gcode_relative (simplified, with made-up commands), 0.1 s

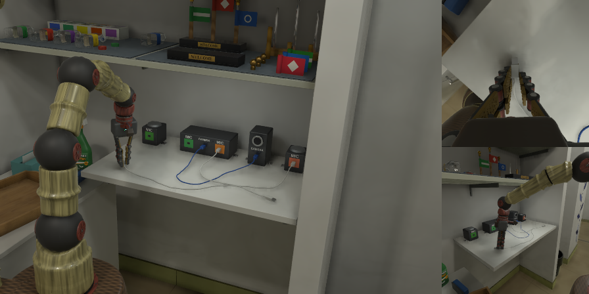R 627 62 36, 10 8 -99, 64 -77 0, 15. Base. Camera -938 -603 770, 92 16 -37, 19 -98 5

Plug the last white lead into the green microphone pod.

G91 G1 X19.9 Y1.5 Z2.0 A0.0 B-0.1 C-5.6 S0.0
